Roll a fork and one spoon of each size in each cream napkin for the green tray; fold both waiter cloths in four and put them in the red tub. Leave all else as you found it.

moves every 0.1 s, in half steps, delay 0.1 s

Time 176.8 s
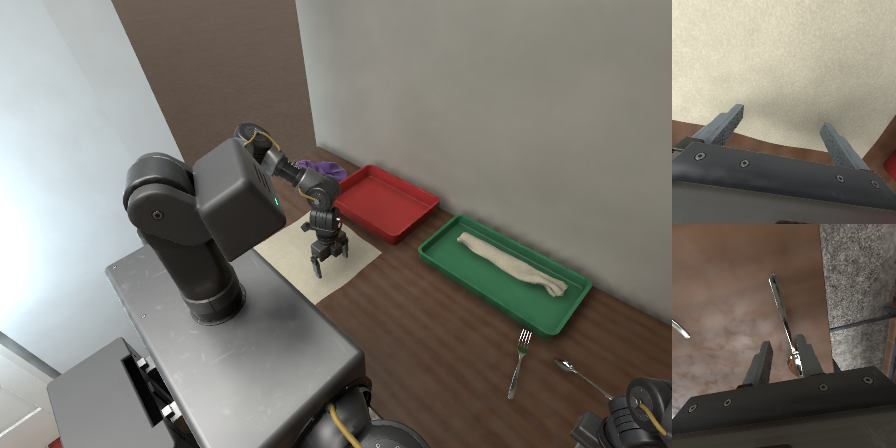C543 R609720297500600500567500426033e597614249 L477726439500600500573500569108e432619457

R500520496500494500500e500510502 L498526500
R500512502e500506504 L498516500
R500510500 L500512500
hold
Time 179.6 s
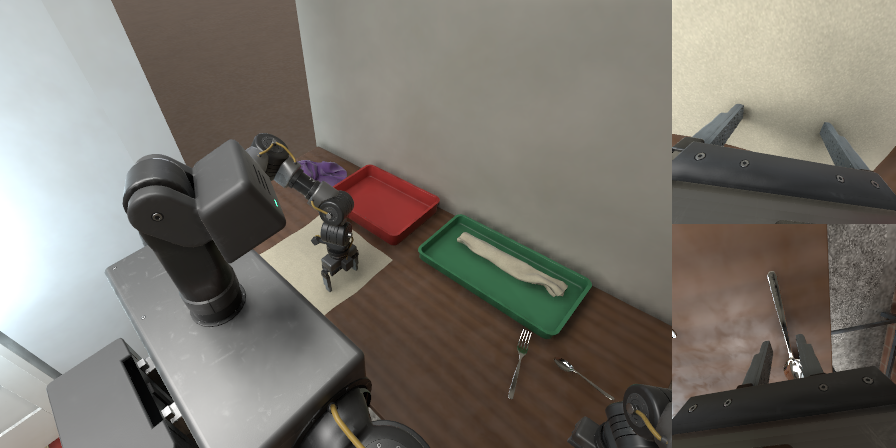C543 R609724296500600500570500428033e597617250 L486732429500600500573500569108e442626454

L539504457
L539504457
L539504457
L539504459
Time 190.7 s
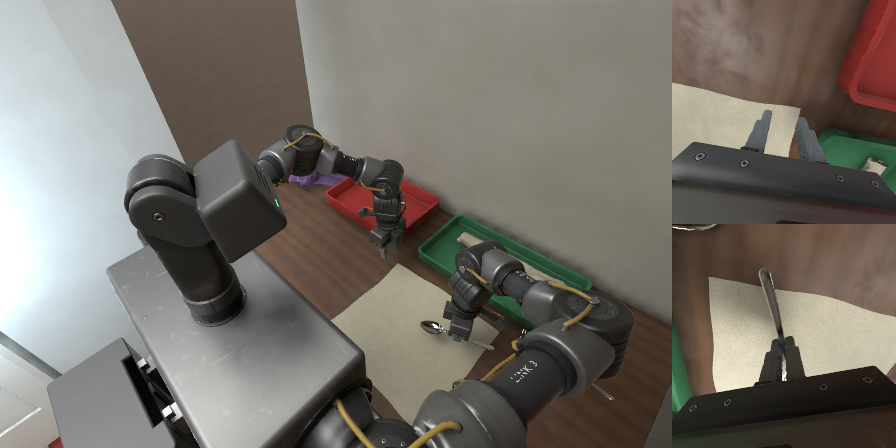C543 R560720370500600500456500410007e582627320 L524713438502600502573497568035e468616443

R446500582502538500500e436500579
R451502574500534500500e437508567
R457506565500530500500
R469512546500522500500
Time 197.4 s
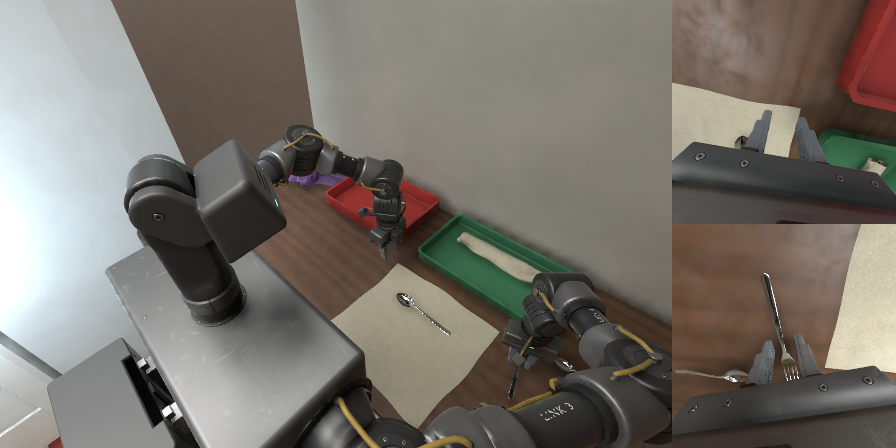C543 R596725353500600500414500552029e592630298 L524713438502600502573497568035e468616443

R502522500500502500495
R500518502
R502512502
R500506502500500500495
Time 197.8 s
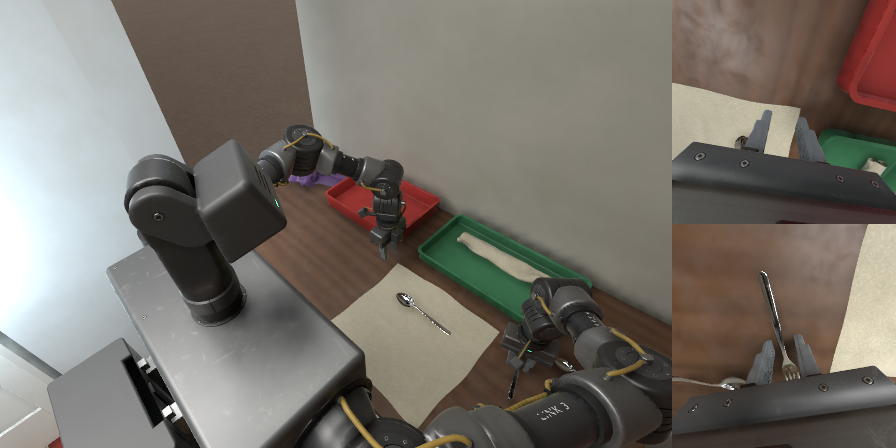C543 R597729353500600500415500553026e591632299 L524713438502600502573497568035e468616443

R500502500500500500495
R500500500500500500495
R500498498500500500495
R500500500500500500495
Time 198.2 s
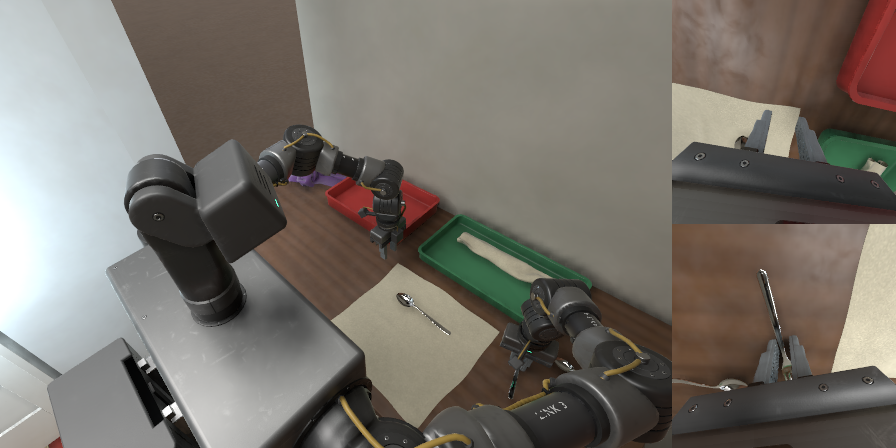C543 R597730353500600500415500553016e591633299 L524713438502600502573497568035e468616443

R500500500500500500496
R500500500500500500497
R500500500500500500497
hold
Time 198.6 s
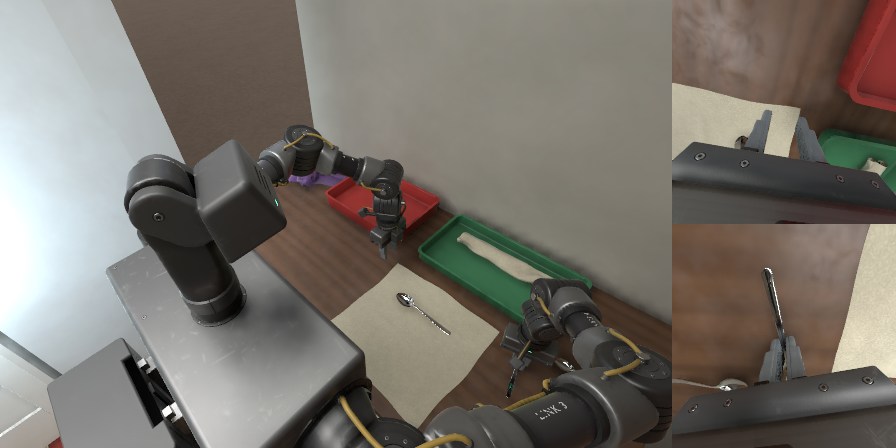C543 R597730353500600500415500553008e591633299 L524713438502600502573497568035e468616443

hold
R498500500500500500497
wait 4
R500492498e502490504
R500484498
R498470500
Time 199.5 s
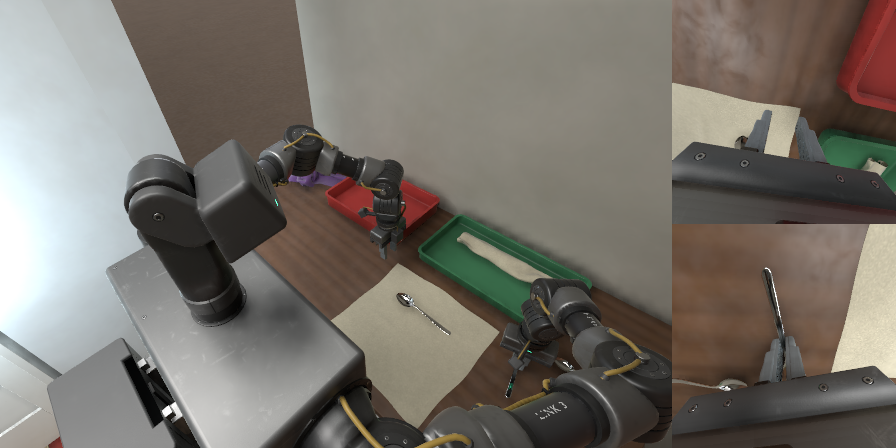C543 R597730353500600500415500553007e591633300 L524713438502600502573497568035e468616443

R496462500
R496454502500498500500
R492456505500496500500
R483464513500488500500
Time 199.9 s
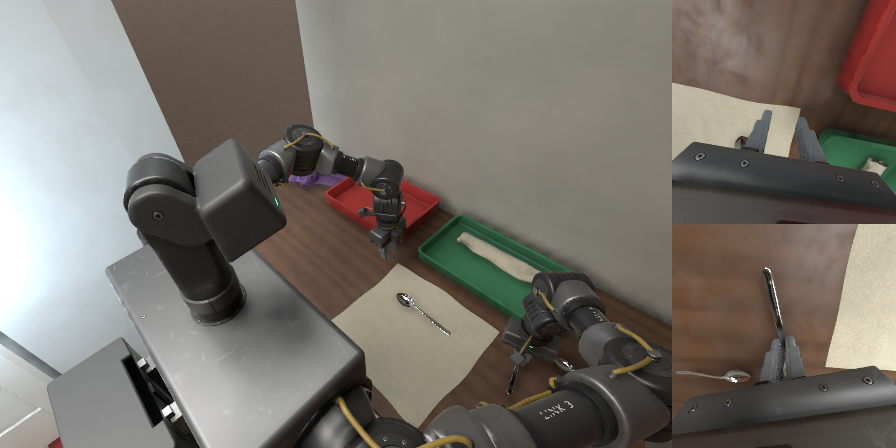C543 R596724353500600500415500553007e592628298 L524713438502600502573497568035e468616443

R471476520500480500500
R460486531500470500500
R455492536500464500500
R449498540500460500500
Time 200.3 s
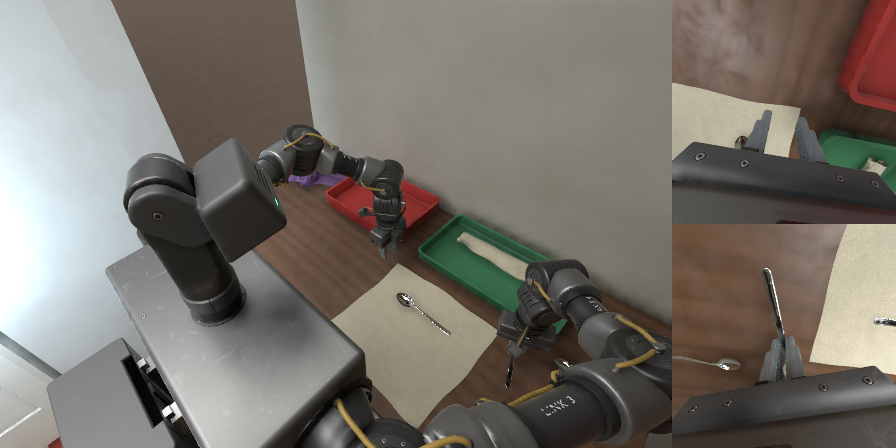C543 R592718356500600500410500543007e592625301 L524713438502600502573497568035e468616443

R449498538500462500500e483492543
R449500538500462500500
R449498540500462500500
R451498538500462500500
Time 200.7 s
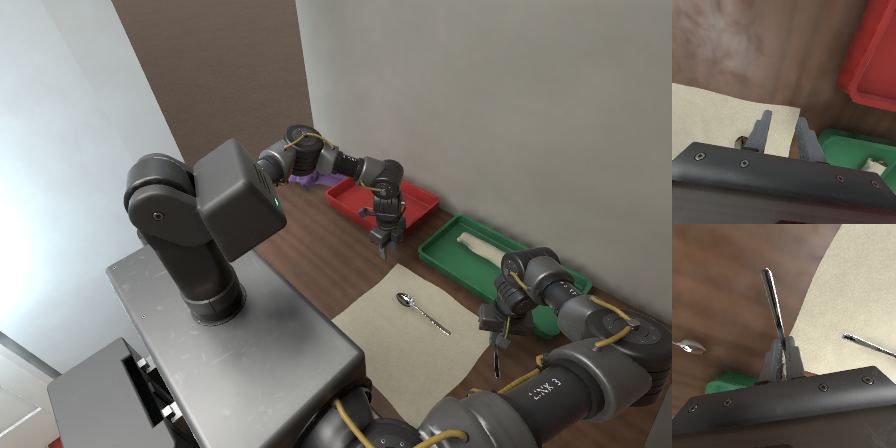C543 R584718363500600500402500522007e589624309 L524713438502600502573497568035e468616443

R451498540500462500500
R451498538500460500500
R449498540500460500500
R449498538500462500500
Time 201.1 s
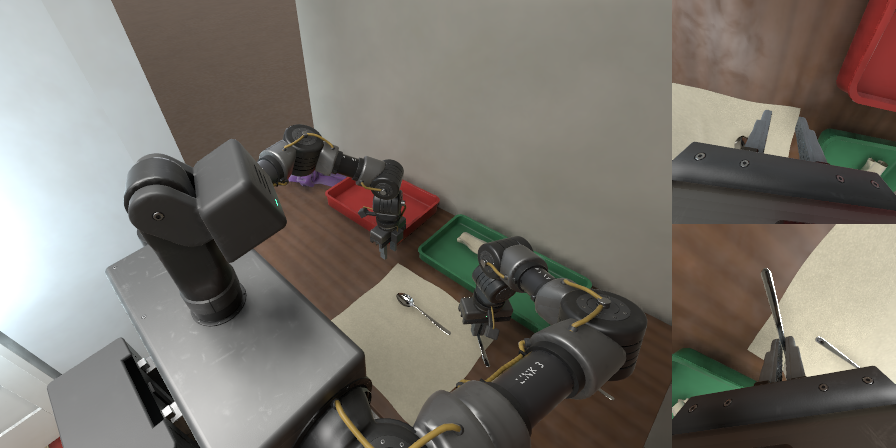C543 R573718371500600500400500493007e585624317 L524713438502600502573497568035e468616443

R449500538500462502500
R449500538500462502500
R449498540500460500500e465490545
R449498540500462500500e463488545
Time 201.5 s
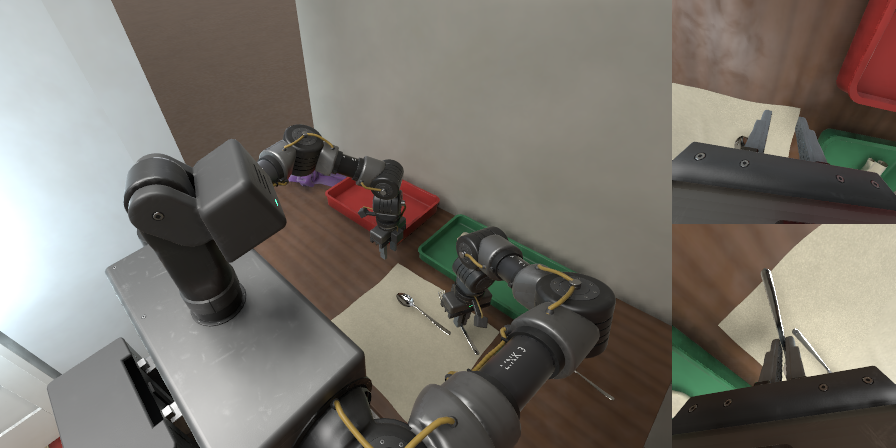C543 R565718377500600500404500471007e579624325 L524713438502600502573497568035e468616443

R449498540500462500500e461488545
R451498538500462500500
R453498538502462500500
R456504533502468500500
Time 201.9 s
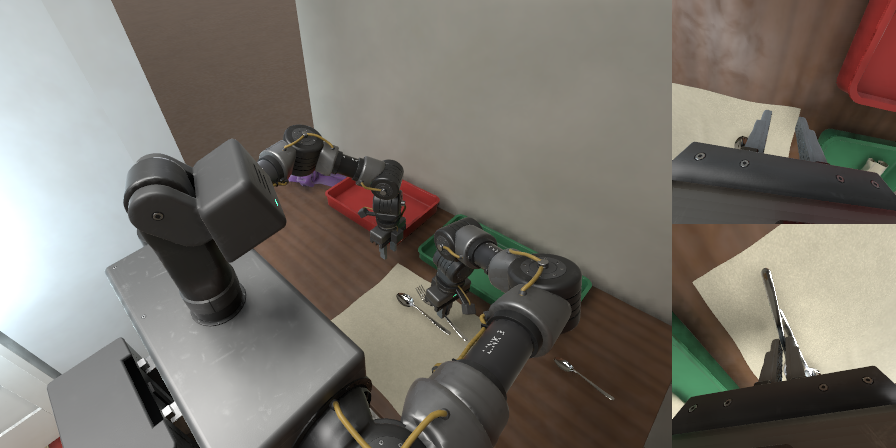C543 R554718386500600500416500446007e572622334 L524713438502600502573497568035e468616443

R464510527500476500500
R475516518500486500500
R485518511
R492518507
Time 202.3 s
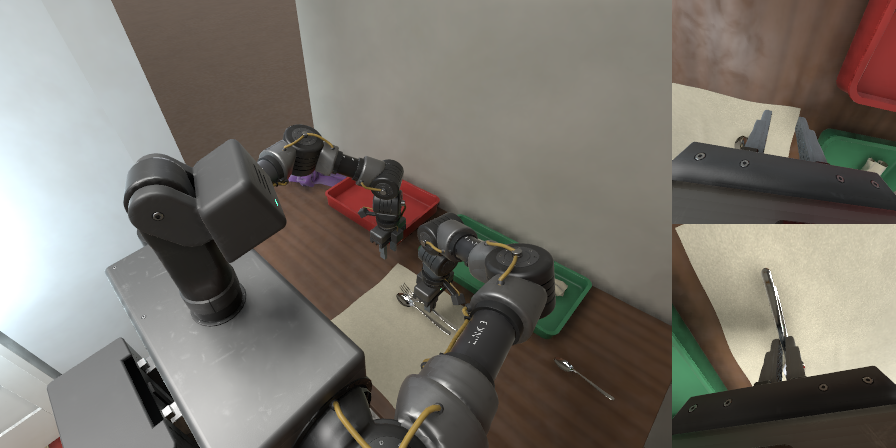C543 R547719391500600500426500432007e565623340 L524713438502600502573497568035e468616443

R496512504
R498508502
R498502500
hold
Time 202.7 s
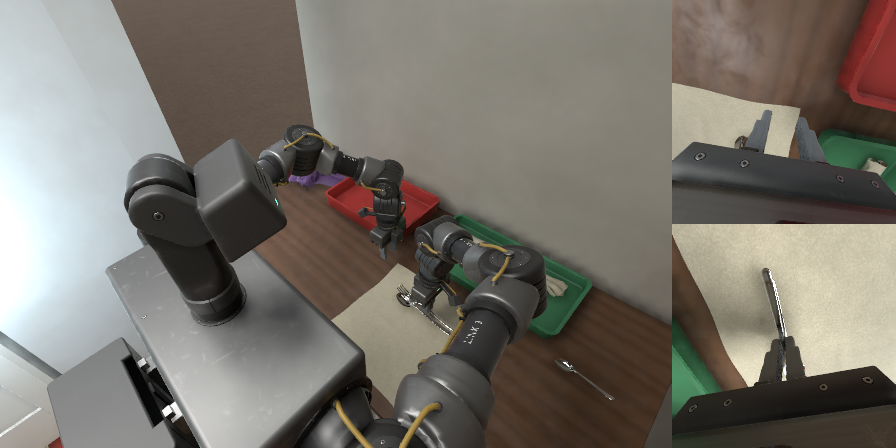C543 R546722392500600500427500432007e564625341 L524713438502600502573497568035e468616443

hold
hold
R500502500
R498504500
R498508500
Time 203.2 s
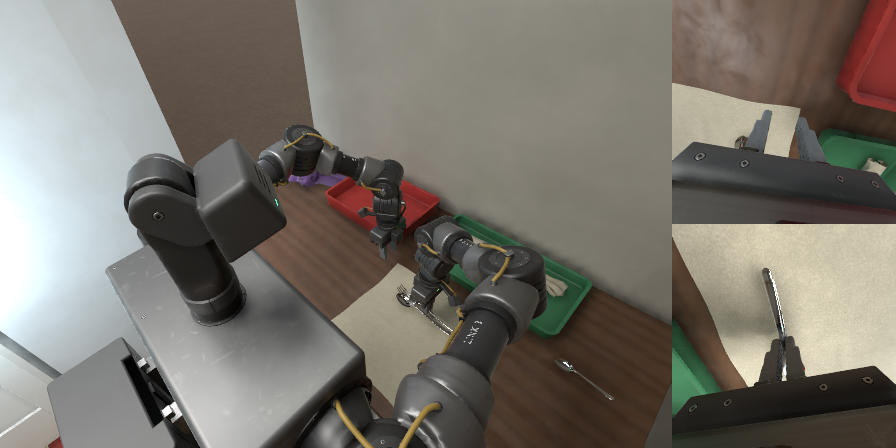C543 R546722392500600500427500432007e564625341 L524713438502600502573497568035e468616443

R498510500
R498510500
R498510502
R498510502
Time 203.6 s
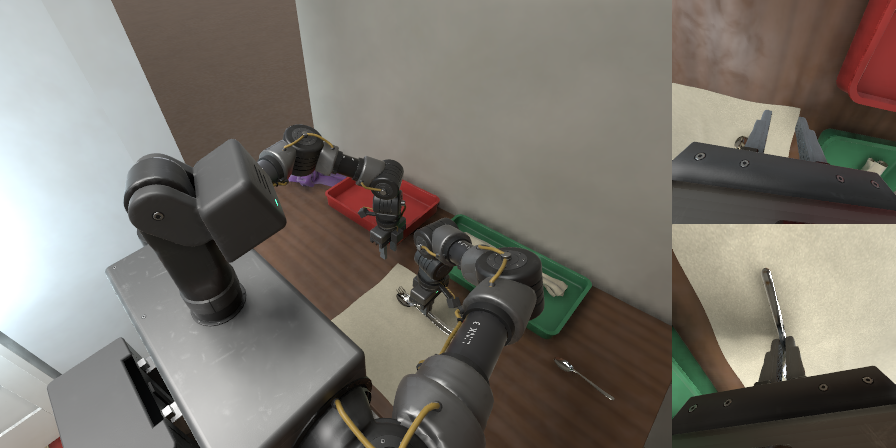C543 R546724392500600500427500432007e563626341 L524713438502600502573497568035e468616443

R498512500
R498512500
R498512500
R498510500
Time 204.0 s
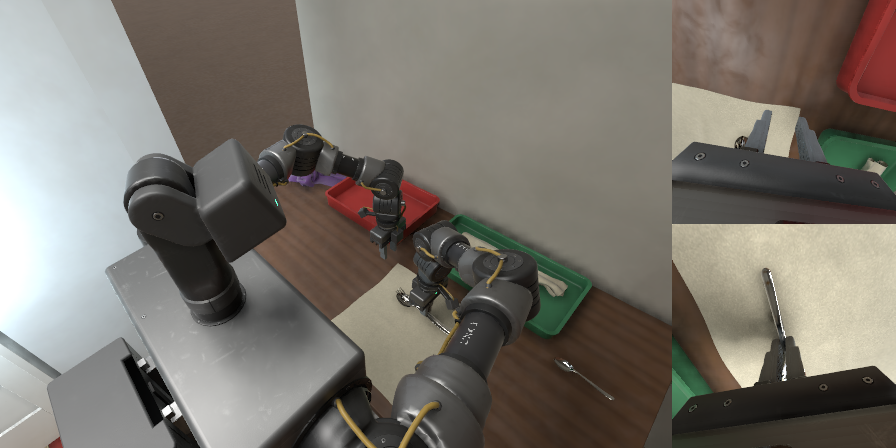C543 R545726393500600500427500432007e562628341 L524713438502600502573497568035e468616443

R498508500
R500506500
hold
R500502500
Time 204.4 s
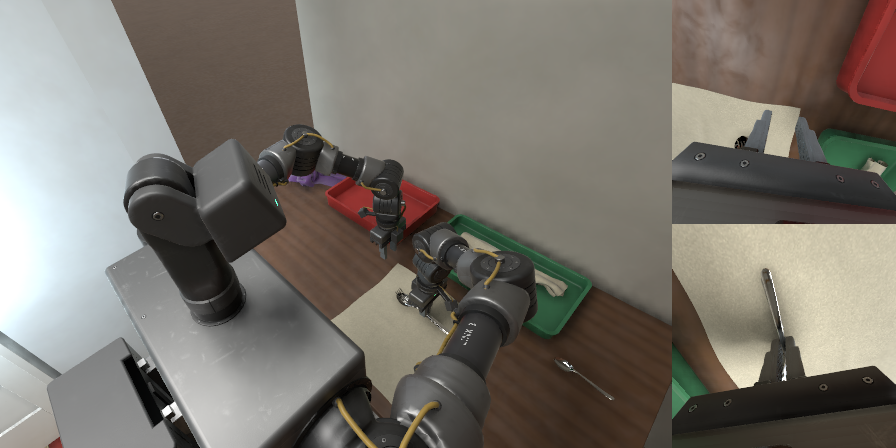C543 R545728393500600500427500432007e562629342 L524713438502600502573497568035e468616443

hold
hold
R500500500500498500506
hold
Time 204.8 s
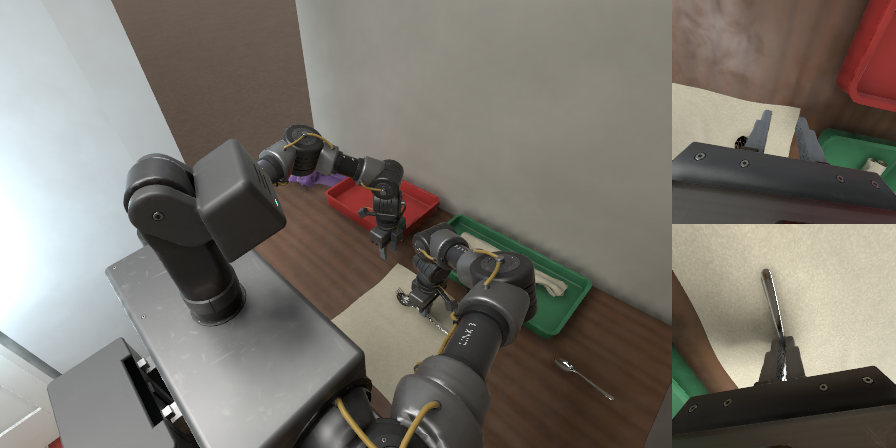C543 R545728393500600500427500432007e562629342 L524713438502600502573497568035e468616443

hold
hold
hold
hold
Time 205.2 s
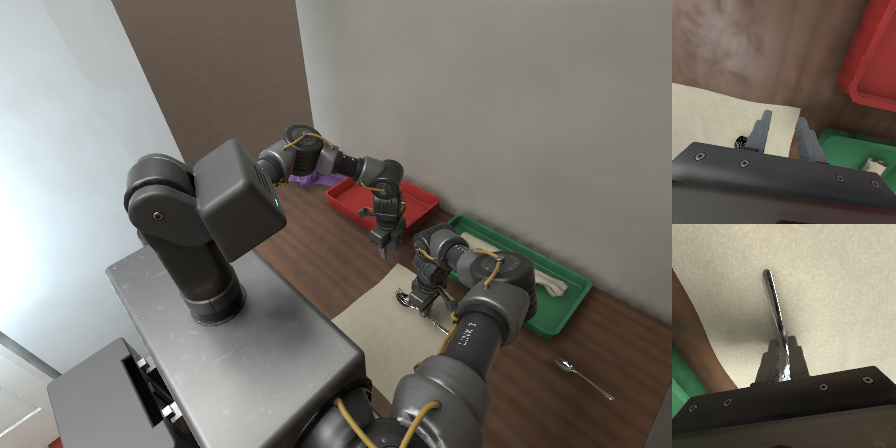C543 R545728393500600500427500431013e562629342 L524713438502600502573497568035e468616443

R500500500500500500505
hold
R500498498
hold
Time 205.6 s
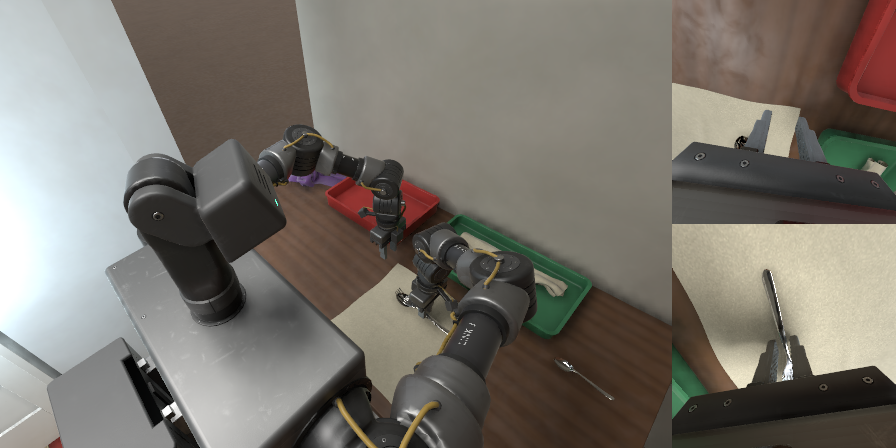C543 R545728393500600500427500431018e561629342 L524713438502600502573497568035e468616443

R500496500
hold
R500492500500500500503
R500484498
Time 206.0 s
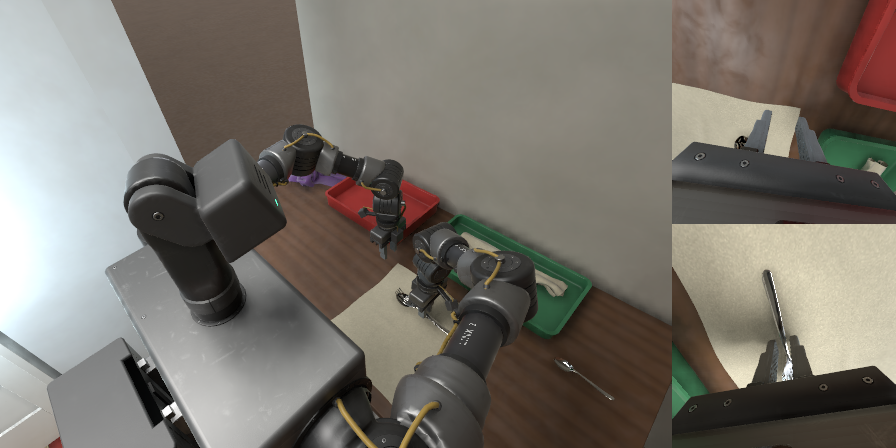C543 R545727393500600500427500431018e562629342 L524713438502600502573497568035e468616443

R500474498
R502466498
R504462498
R510462495
